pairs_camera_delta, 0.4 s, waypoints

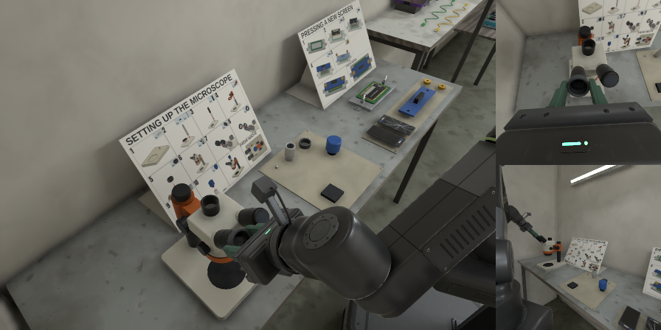R -10 128 551, -50 16 85, 68 -54 50, 41. Base. Camera 1564, -3 -70 -72

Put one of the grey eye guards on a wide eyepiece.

position x=-3 y=+2 z=+4 grip=-10 | base forward=+0 left=+0 turn_left=+0.0
